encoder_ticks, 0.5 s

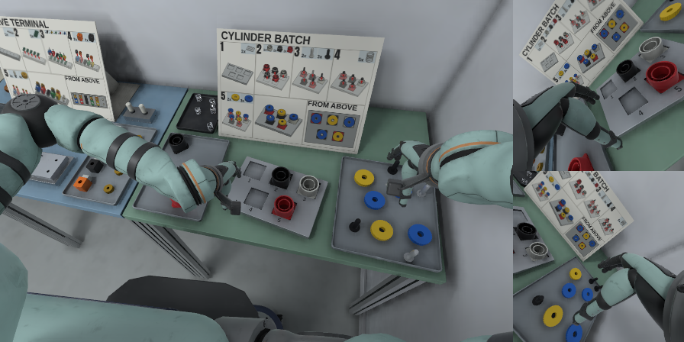R joints 2 147 -28 132 66 -6 76, 369 -398 203, 0 0 -100, 100 0 0, 81, tips 13 -10 103, 20 89 104, 5 90 105. L joints 90 24 -89 115 75 -103 139, 386 -58 91, 0 -1 -100, -99 17 0, 77, tips 13 5 105, 18 -84 105, 4 -84 105. Torso joints 282. Base. Camera 74 -198 661, 54 12 -83, 11 -99 -8
2075,3720,1733,3553,2800,1981,2909,81,13,-10,103,20,89,104,5,90,105,3069,2322,1033,3358,2901,882,3628,77,13,5,105,18,-84,105,4,-84,105,282,0,0,2048

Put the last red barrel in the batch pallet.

2074,3714,1734,3553,2798,1975,2910,81,13,-10,103,20,89,104,5,90,105,3036,2520,982,3510,2884,850,3743,76,13,5,105,17,-84,105,4,-84,105,283,0,0,2048
